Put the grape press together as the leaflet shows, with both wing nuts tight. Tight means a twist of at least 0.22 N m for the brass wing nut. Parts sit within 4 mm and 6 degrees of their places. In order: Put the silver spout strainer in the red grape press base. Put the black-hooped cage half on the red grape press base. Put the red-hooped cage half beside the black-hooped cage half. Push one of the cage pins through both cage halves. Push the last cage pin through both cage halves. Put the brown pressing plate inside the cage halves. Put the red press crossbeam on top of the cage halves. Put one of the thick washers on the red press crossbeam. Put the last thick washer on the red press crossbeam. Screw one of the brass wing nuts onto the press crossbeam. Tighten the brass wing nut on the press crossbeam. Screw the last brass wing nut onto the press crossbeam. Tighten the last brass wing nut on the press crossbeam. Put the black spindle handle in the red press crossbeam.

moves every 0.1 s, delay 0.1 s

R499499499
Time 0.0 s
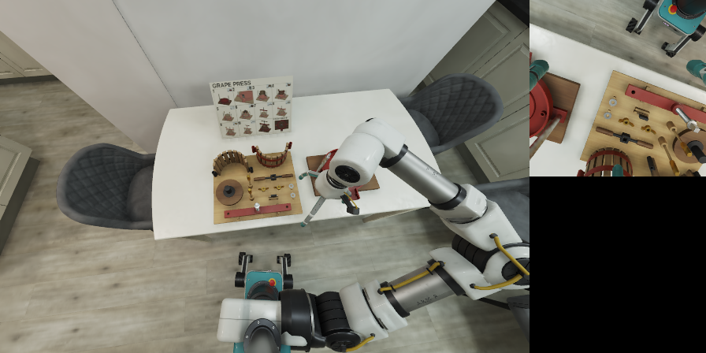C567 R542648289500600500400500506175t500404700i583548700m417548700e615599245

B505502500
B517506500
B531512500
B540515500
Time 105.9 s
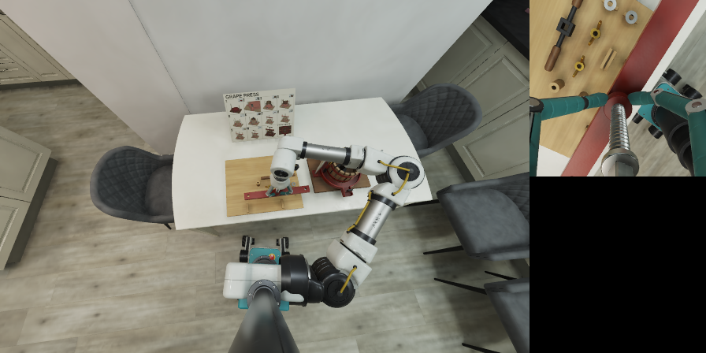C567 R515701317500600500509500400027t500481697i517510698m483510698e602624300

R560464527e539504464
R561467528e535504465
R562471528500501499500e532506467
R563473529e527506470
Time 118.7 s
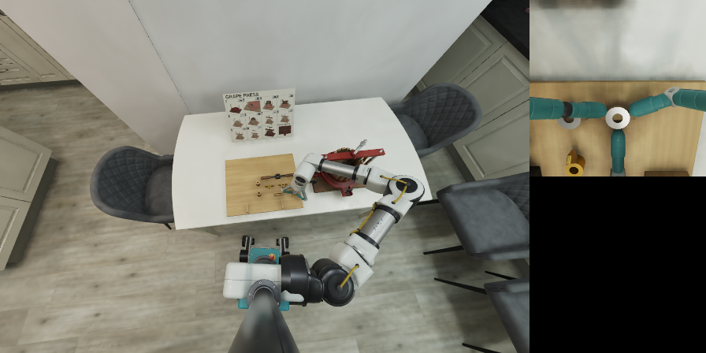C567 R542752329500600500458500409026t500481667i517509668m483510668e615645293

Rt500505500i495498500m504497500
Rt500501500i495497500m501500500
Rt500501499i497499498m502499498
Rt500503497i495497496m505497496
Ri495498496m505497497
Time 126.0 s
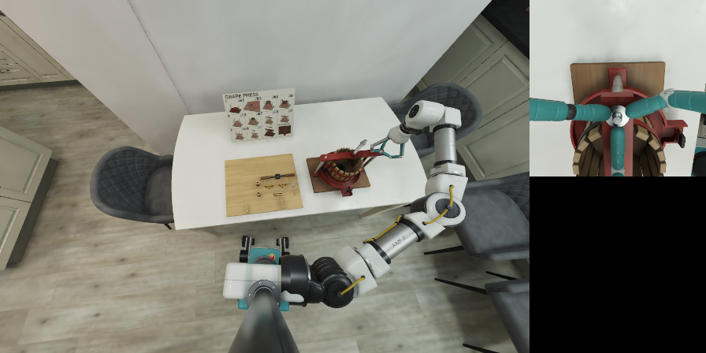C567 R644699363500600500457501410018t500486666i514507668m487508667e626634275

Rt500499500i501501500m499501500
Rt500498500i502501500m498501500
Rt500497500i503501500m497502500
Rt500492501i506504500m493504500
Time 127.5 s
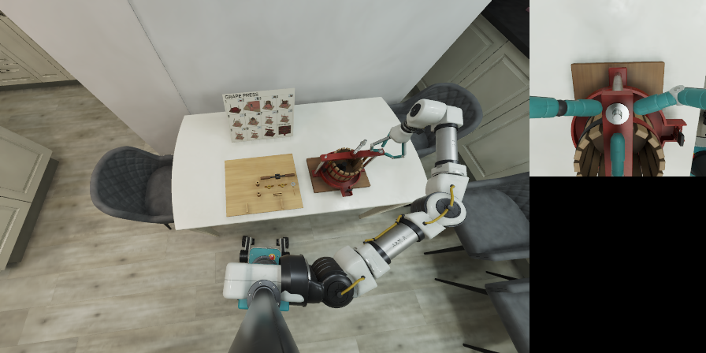C567 R644696363500600500457501410036t500476667i521512668m479512667e626634274

R476472465500493500500
R467481451499489500500
R461493442499486500500
R457501439499484501500e523516447
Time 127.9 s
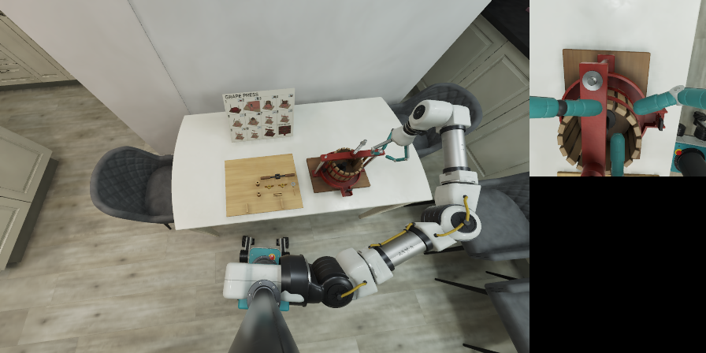C567 R637689352501600501464501407036t500476667i521512668m479512667e630632266

R455507439499484501500e520519450
R451510442499483501500e516520456
R446513449499484501500e511518466
R440514456499484501500
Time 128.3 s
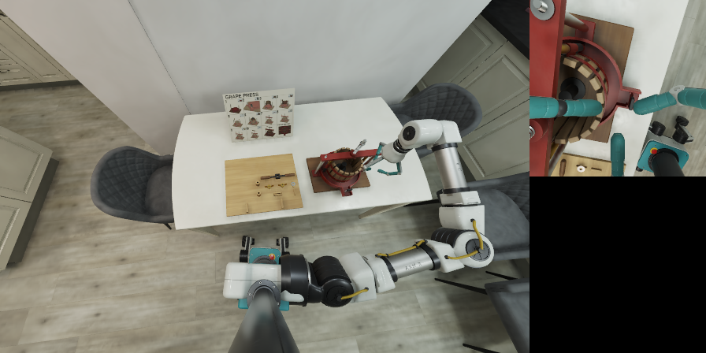C567 R623691335501600501481501402036t500476667i521512668m479512667e637637250

R435516467499484501500
R430516477499484501500
R428516488499484501500
R426515497499483501500e492488527
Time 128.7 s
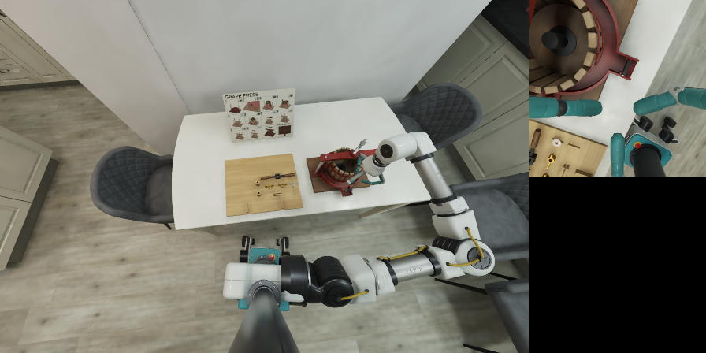C567 R602696325501600501499501400036t500476667i521512668m479512667e638640245

R427515505499484501500e487484538
R427515511499484501500e482482546
R428516516500484501500e479483549
R429518519500484501500
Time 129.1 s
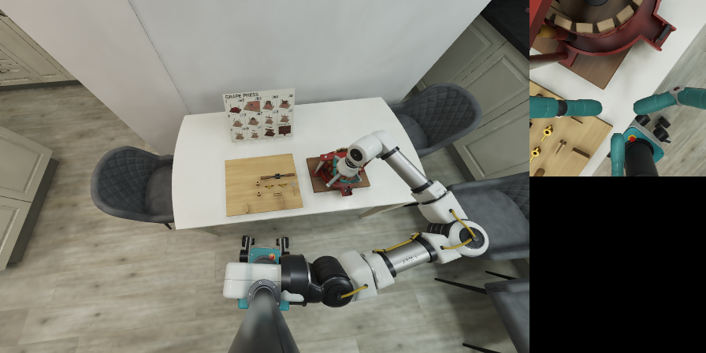C567 R582701327501600500514500401036t500476667i521512668m479512667e635636257

R432522520500484501500
R434528520500484501500
R439536519500484501500
R444543517501484501500e469507547
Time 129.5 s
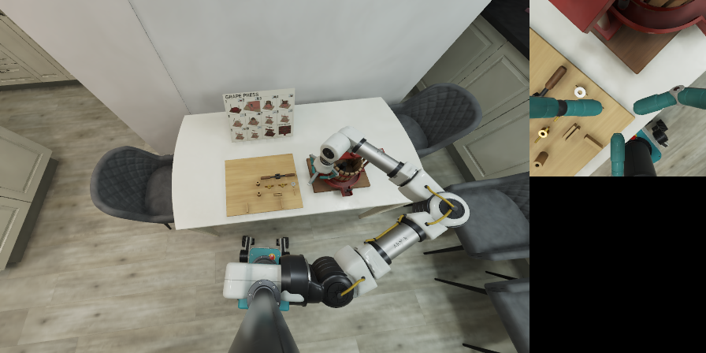C567 R559709334501600499534499406036t500476667i521512668m479512667e626631275

R452551515501484501500e471512541
R460557512501484501500
R471561508501485501500
R480559505501487501500
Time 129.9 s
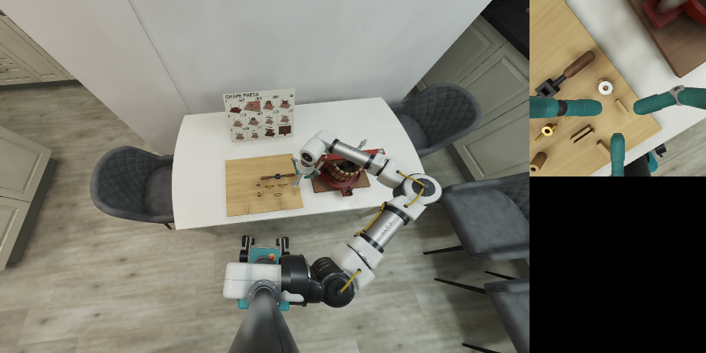C567 R544726340501600499550499413036t500476667i521512668m479512667e616634290

R489548502
R493534500
R497519500
R498509499
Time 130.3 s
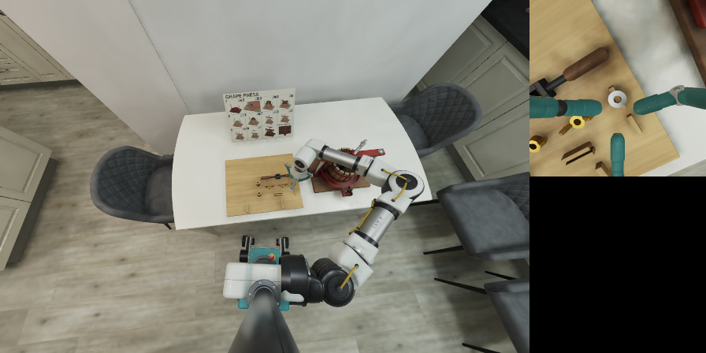C567 R541741341500600499557499418036t500476667i521512668m479512667e612641296

R499502499500499500500
R499500499
hold
hold
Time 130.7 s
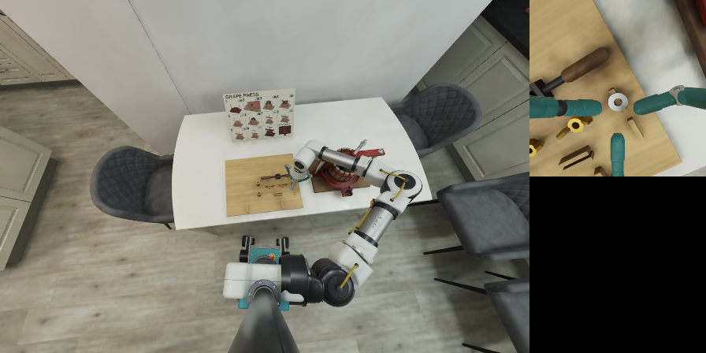C567 R540743341500600499558500419036t500476667i521512668m479512667e612642296

R499503499
R499508499
R499517499
R499523499e498509503
R499523499501500500500
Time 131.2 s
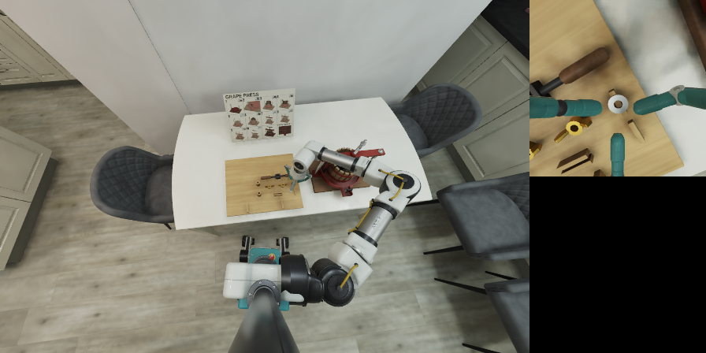C567 R540745341500600499558499419036t500476667i521512668m479512667e612644297

R499518500
R499511499
hold
hold
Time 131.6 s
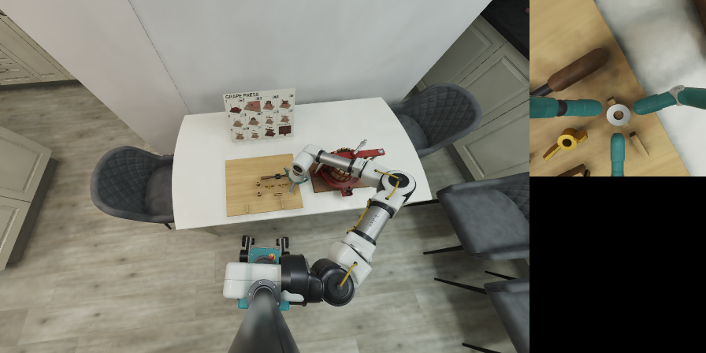C567 R540752341500600500558500419036t500476667i521512668m479512667e611646298

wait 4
R500499500
hold
hold
hold
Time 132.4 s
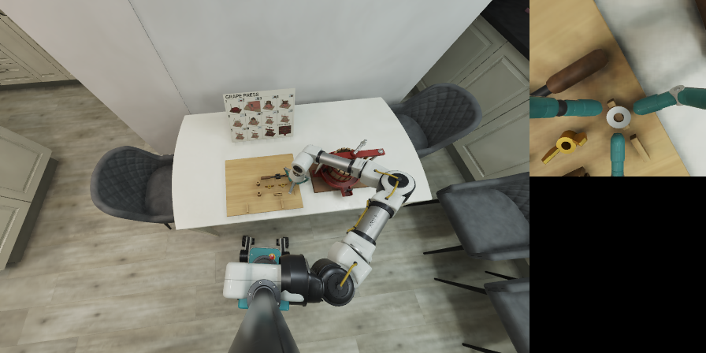C567 R540752341500600500558500419036t500476667i521512668m479512667e611646298

Rt500503500i497499500m502499501
Rt500505500i495497500m504498501
hold
Rt500505500i496497500m505497500
Rt500505500i496497500m505497500
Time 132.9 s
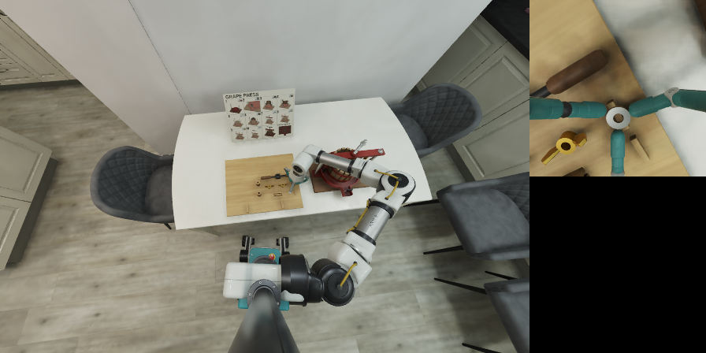C567 R541752341500600500558500419026t500480667i517510668m483510668e611646298

Rt500505500i496497500m505497500
Rt500505500i499500500m501500500
Rt500501499i497499498m503499498
Rt500502498i494497497m506497496
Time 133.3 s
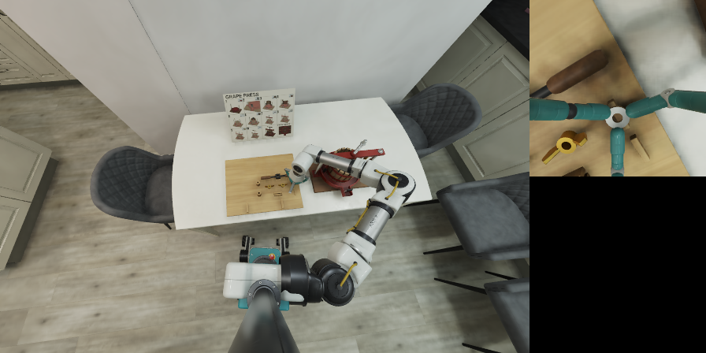C567 R540752341500600500558500419019t500486668i515508668m485508669e611646298

Ri495497497
hold
R499497499t500502499m505498498
R499494499m504498498
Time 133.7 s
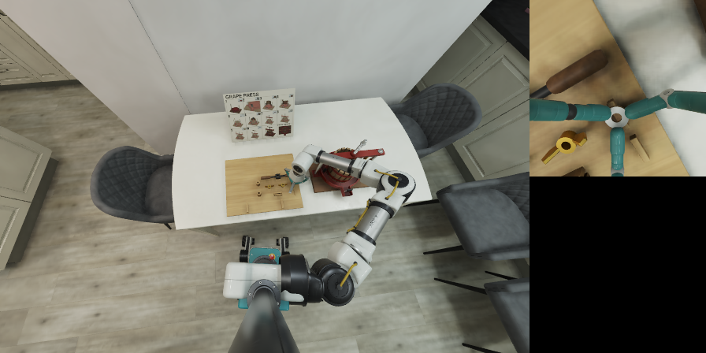C567 R541752341500600500558500419018t500486666i513507667m486508667e611646298

R499490499t500501499i497499498
R499486499i498499499m503498499
R499485499
R499485499t500501500
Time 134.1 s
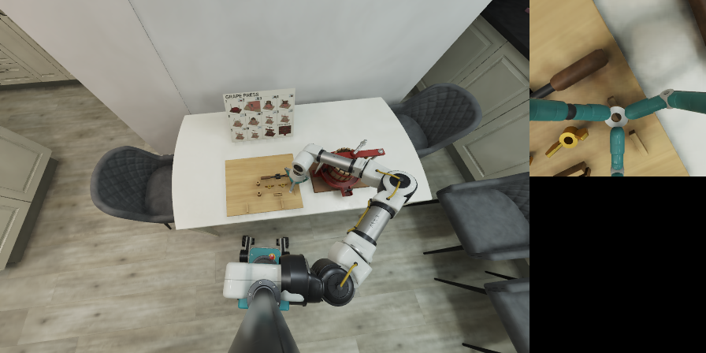C567 R541749341500600500558500419018t500485666i513507667m486507667e611645297

R499489499
hold
Rt500502499
hold
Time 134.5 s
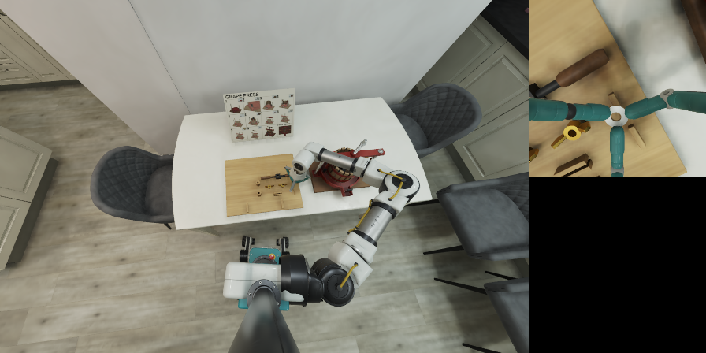C567 R541747341500600500558500419017t500485667i513507667m487507667e612644297

hold
R499493499
R500486499
R500471500
R500458500500501500500
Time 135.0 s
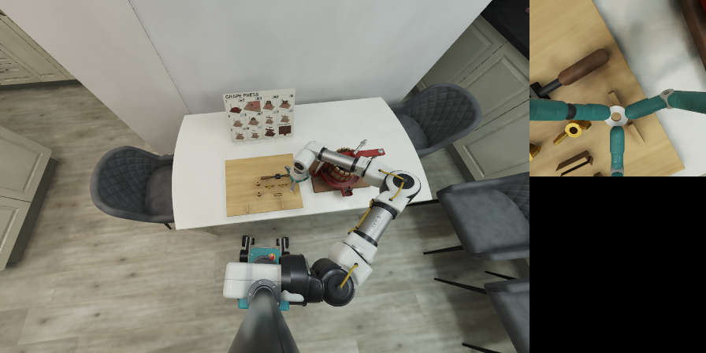C567 R541744341500600500558500419017t500485666i513507667m487507667e612643296

R502445501e507477489
R504437501e506473488
R507432503
R510430504
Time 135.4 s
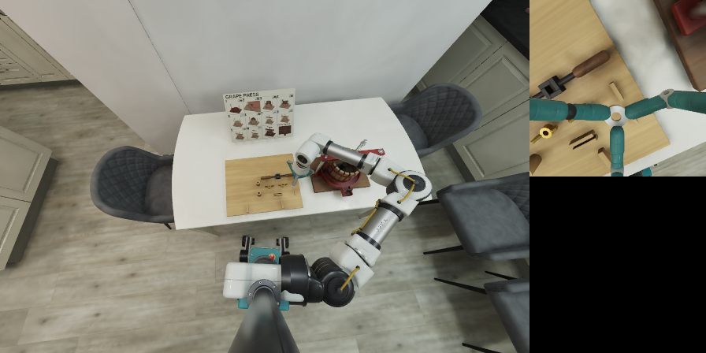C567 R542728342500600500557500418017t500485666i513507667m487507667e614637293

R515431506
R521434508500501500500
R529440512
R537447516i499498499e511488482
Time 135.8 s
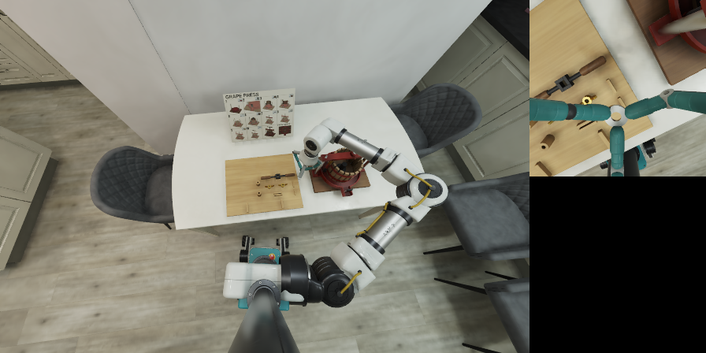C567 R547706344499600500557501418017t500485666i513507667m487507667e616629289

R547458521e511492483
R554469524500501500500e513497482
R555482523e511501486
R551491521
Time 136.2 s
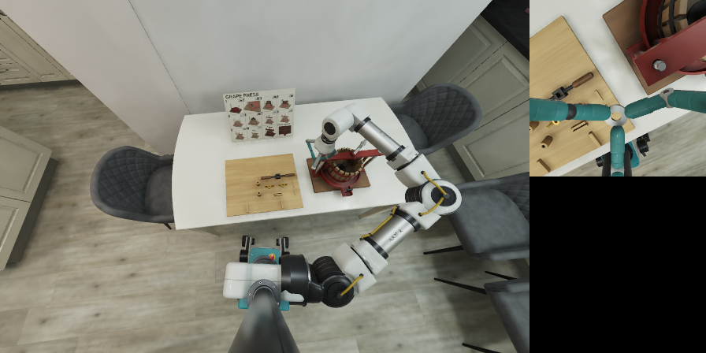C567 R562693351499600500556501417017t500485666i514507667m487507667e619626283

R538500516
R525505511
hold
R505503502
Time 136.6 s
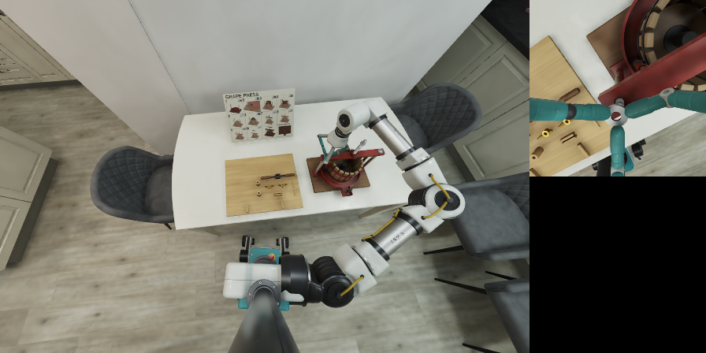C567 R574693356499600500556501417017t500485666i514507667m487507667e621627280

hold
hold
hold
R498501499
R498503498
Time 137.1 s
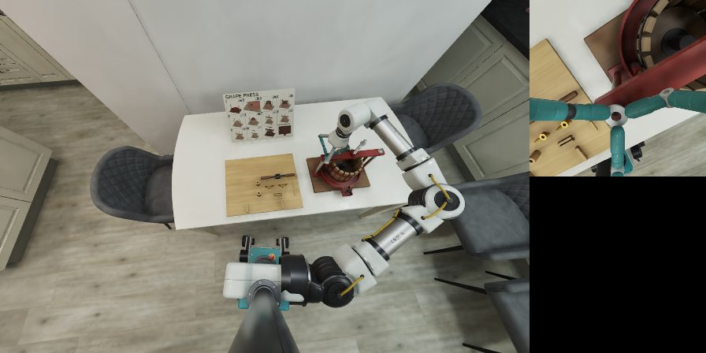C567 R575694356499600500556501417017t500485666i514507667m487507667e622628280

R498504498
R499504499
R499504499m501498499
R499504499
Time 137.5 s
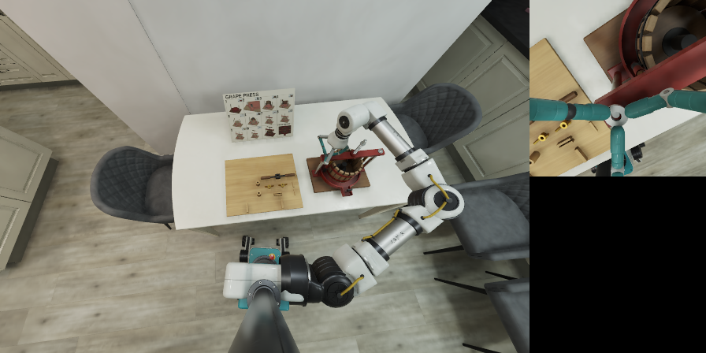C567 R575696356499600500556501417017t500485666i514507667m487507667e622628280

R499505499
R499505499
R499505499
R499504499
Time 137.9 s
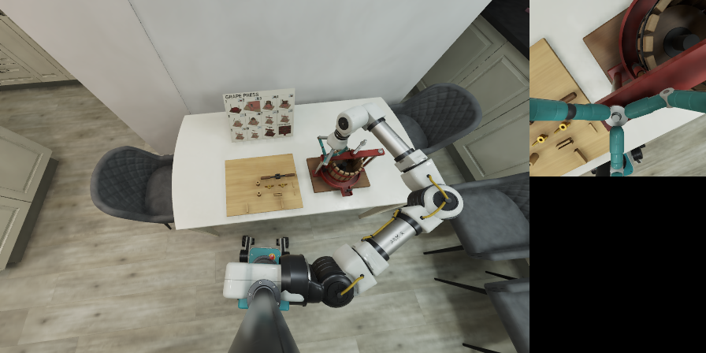C567 R575698356499600500556501417018t500485666i514507667m487507667e622629280

R499503499
hold
hold
hold
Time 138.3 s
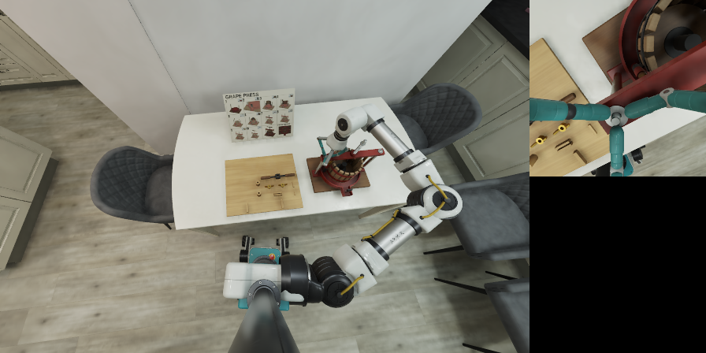C567 R575699356499600500556501417018t500485666i514507667m487507667e622629280

Rt500501499i499500500m501499499
Rt500500501i499500500m501500500
Rt500499500i501500500m499500500
Rt500498500i502501500m498501500
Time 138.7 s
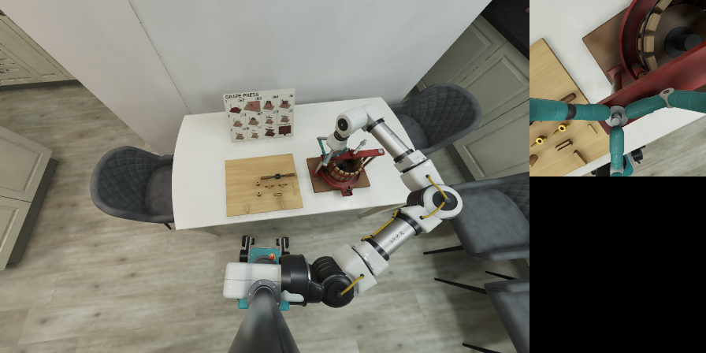C567 R575699356499600500556501417018t500485666i514507667m487507667e622629280

Rt500497500i503501500m497502500
Rt500496500i503502500m497502500
Rt500493500i505504500m494504500
Rt500494501
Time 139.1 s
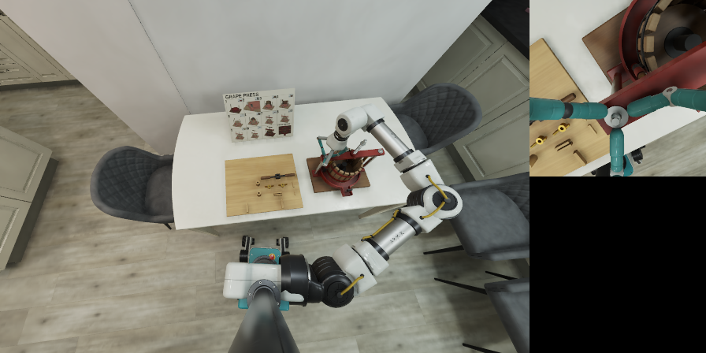C567 R575699356499600500556501417025t500481666i517508667m483508667e622629280

hold
Ri501501500m499501500
R498495499m500501500
R498489498
R499479499
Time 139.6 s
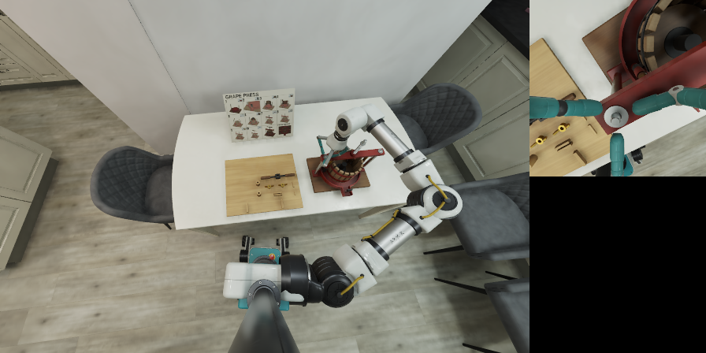C567 R575699356499600500556501417035t500476667i521512667m479512667e622629280

R499468499
R499464499
R498467498
R498476498
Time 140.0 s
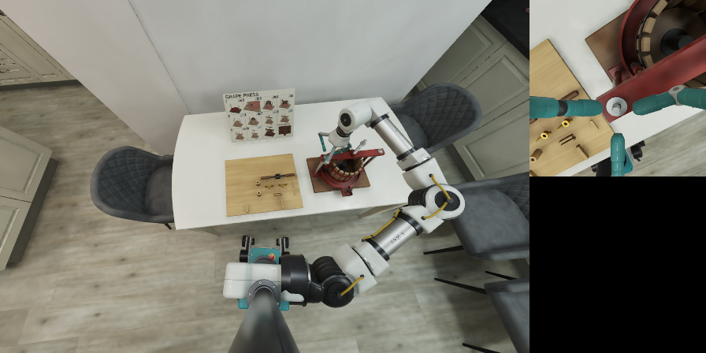C567 R575691356499600501556501417035t500476667i521512667m479512667e622627280

hold
hold
R499496499
hold
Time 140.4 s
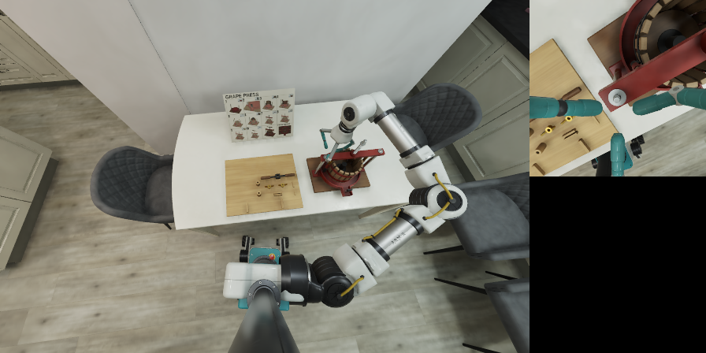C567 R575686356499600501556501417035t500476667i521512667m479512667e621625280

R499498499
hold
Rt500497504i503502504m497501504
Rt500481518i515509518m485509518
Rt500455530i537522530m463522530
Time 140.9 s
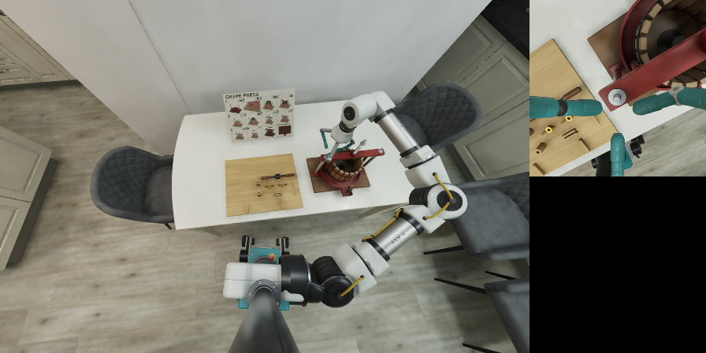C567 R575685356499600500556501417035t500476668i521512667m479512668e621625280

Rt500441525i546527526m454527526
Rt500453512i538522513m462522513
Rt500477502i520512503m479512503
Rt500492499i512507499m488507499
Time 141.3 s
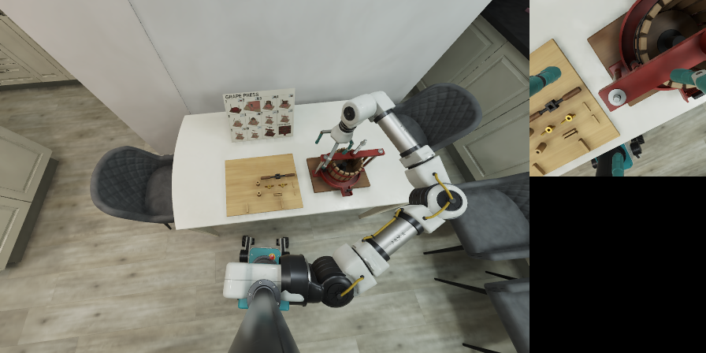C567 R575685356499600500556501417155t500412700i571541700m429541700e621625280

Rt500497499i507504499
hold
R497497498t500506500i494496500m505497500
R493493497t500512500i489494500m510494500
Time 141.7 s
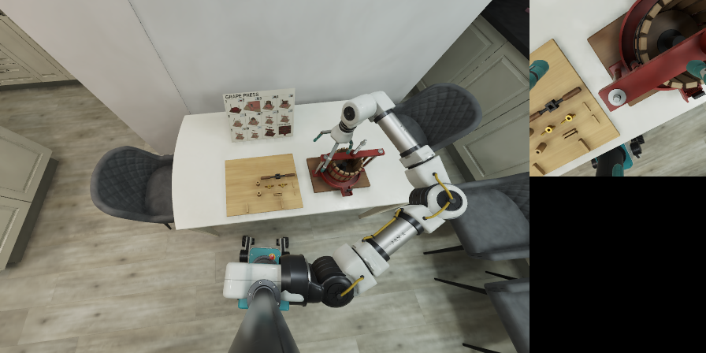C567 R575685356499600500556501417175t500404699i583548699m417548700e621625280

R483490494500502500500t500512500i490494500m510494500e496493502
R470489489500504500500t500512500i491495500m509494500
R455492484499507500500t500512500i490494500m510494500
R444496480499510500500t500512500i490494500m510494500
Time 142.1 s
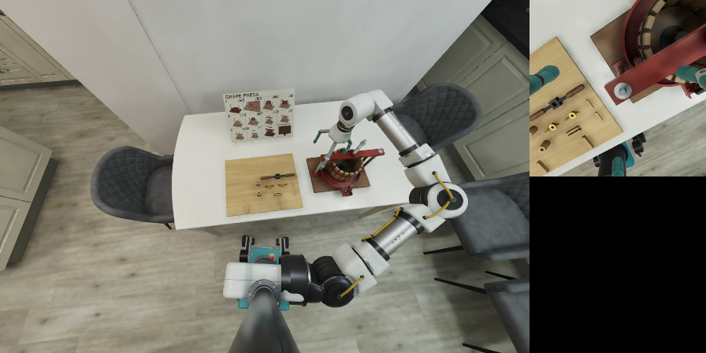C567 R571683355499600500555501416150t500419699i571541700m429541700e619623281

R437501478500511500500t500512500i490494500m510495500
R434505477500512500500t500512500i490494500m510495500e482490516
R435513477500512500500t500512500i490494500m510494500
R439522478500512500500t500512500i490494500m510494500
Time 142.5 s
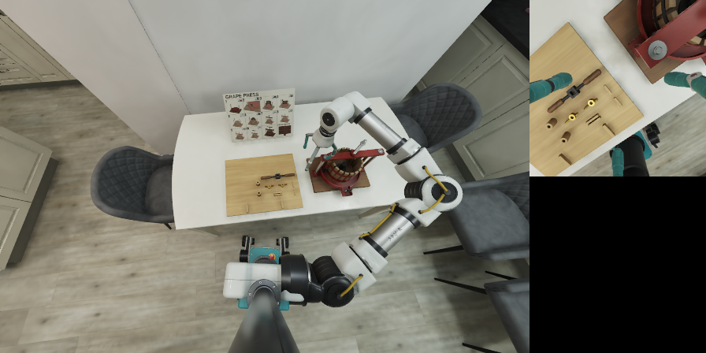C567 R553683349499600500545501411119t500435699i557533700m442534700e615620286

R445534479499512500500t500512500i490494500m510494500
R453544482500512500500t500512500i490494500m510494500
R461553485500512501500t500512500i490494500m510494500
R469559488500511501500t500512500i490494500m510494500e488517518
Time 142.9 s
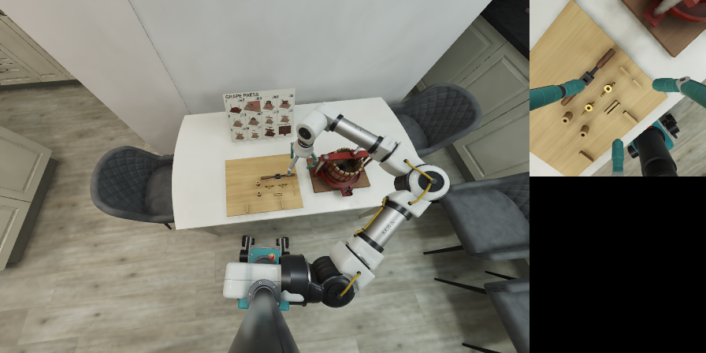C567 R537691344500600500534500406092t500449699i546526700m454527700e608619293

R476564491500511501500t500512500i490494500m510494500
R483566493500512500500t500512500i489494500m511494500
R488565494500511500500t500512500i489494500m511494500
R492561496500511500500t500505500i489494500m511494500
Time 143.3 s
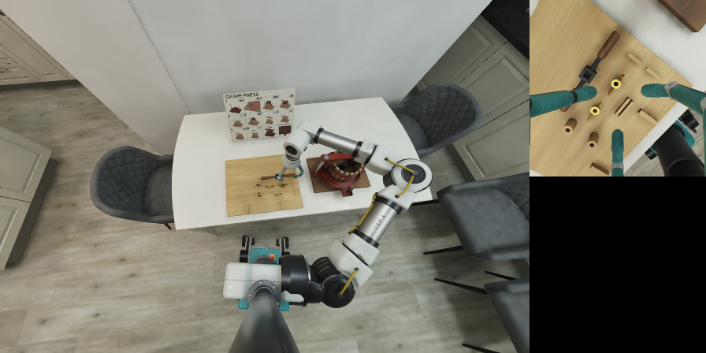C567 R527712340500600500520500402058t500467700i532518700m468518700e604624299

R495551497500508500500t500505500i495497500m505497500
R497538498t500501500
R498524499501503500500t500508498i493496498m507496498
R499512499t500501500i499499500m502499500
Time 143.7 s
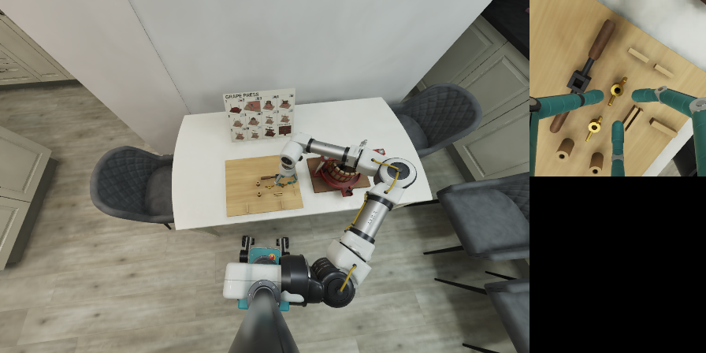C567 R525730339500600499511499401039t500475700i523513700m477513700e601632303

Rt500504499i494497498m506496498
Rt500497501i502501501m498501501
Ri502501501
hold
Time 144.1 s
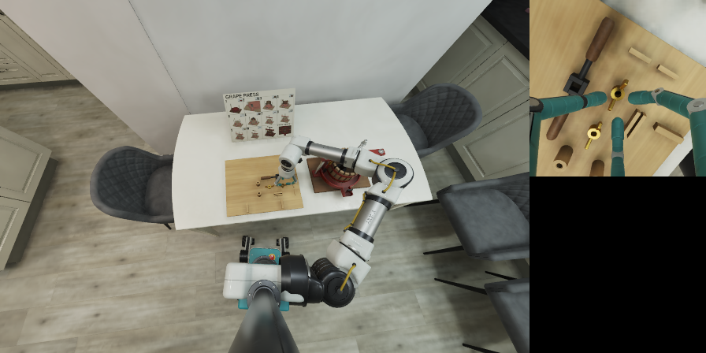C567 R525733339500600500509500400029t500478699i518510698m482510698e601634303

hold
R499505499
R499512499e500504501
R499522499500499500500
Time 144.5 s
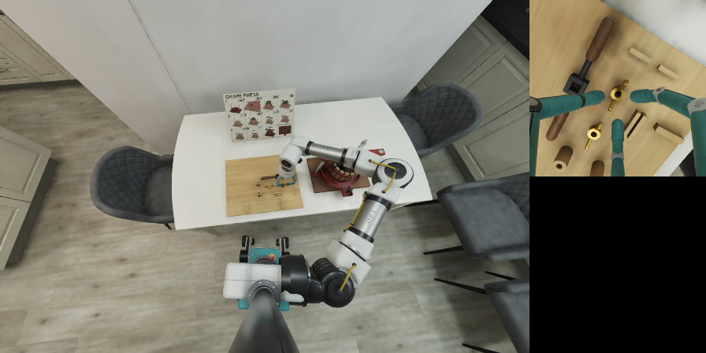C567 R525734339500600500509500400035t500476699i521512700m479512700e601634304

R499528499
R499528499
R499523499
R499514499
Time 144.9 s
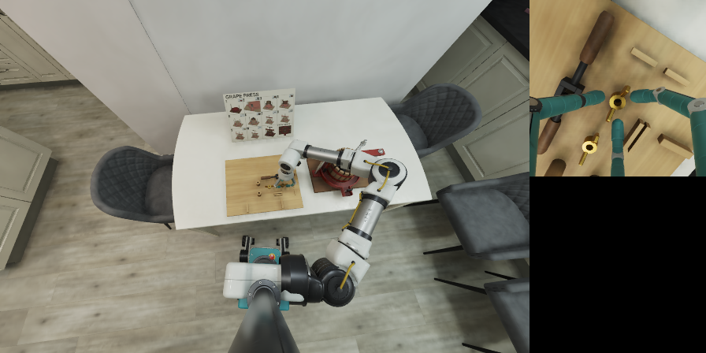C567 R525743340500600500510500401035t500476699i521512700m479512700e600638305

hold
R499502499
hold
hold
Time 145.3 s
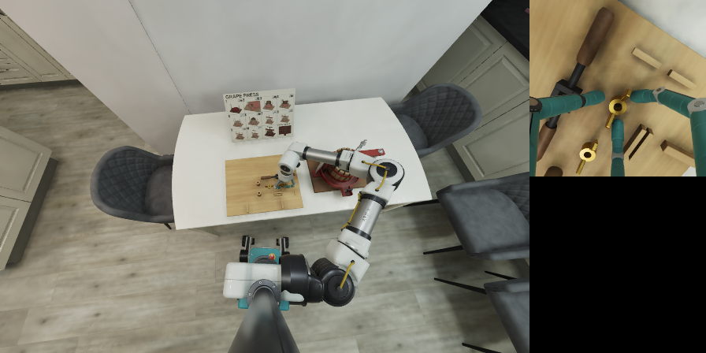C567 R525746340500600500510500401035t500476699i521512700m479512700e600640306

hold
Rt500511500i491495500m509495500
hold
hold
Rt500503500i496498500m503498500
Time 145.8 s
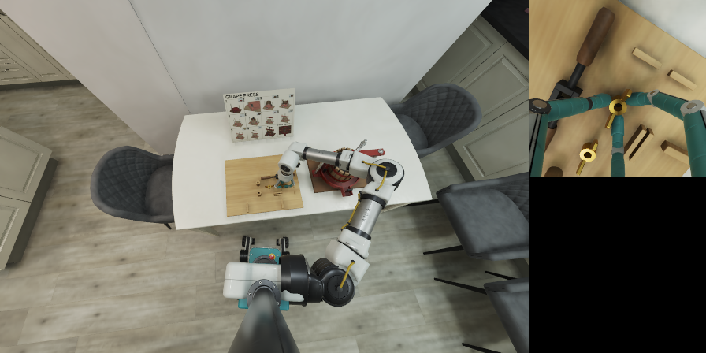C567 R525746340500600500510500401020t500484700i514508700m486508700e600640306

Rt500505499i495496499m504497499
Rt500507499i493495498m506495498
Rt500509499i491494497m507494498
Rt500510498i490493496m508493497
Rt500511496i489491495m509492496
Rt500511495i489490494m510492495
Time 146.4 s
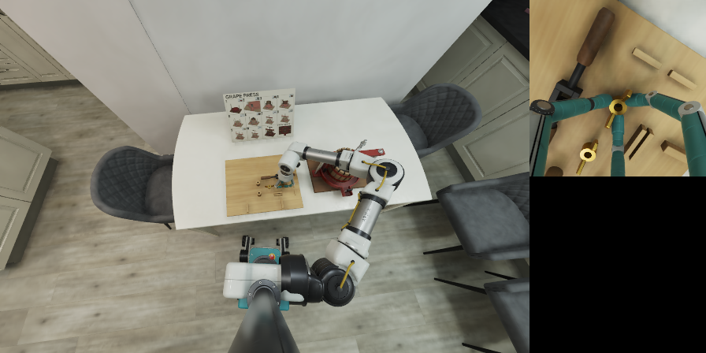C567 R525746340500600500510500401016t500486701i512508700m488507700e600640306

hold
hold
hold
R499493499
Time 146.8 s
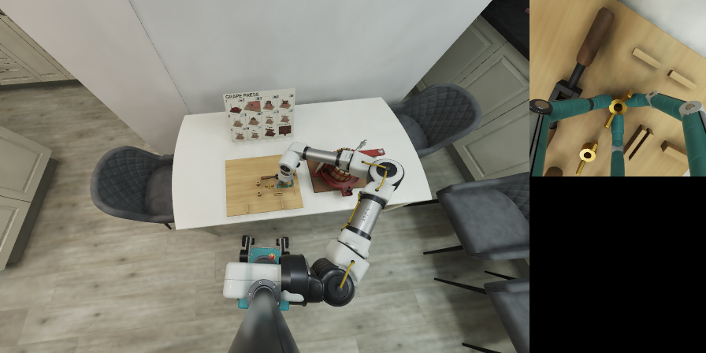C567 R525746340500600500510500401015t500486700i512508699m488507699e600640306

R499487499
R499482499
R499481499
R499486499
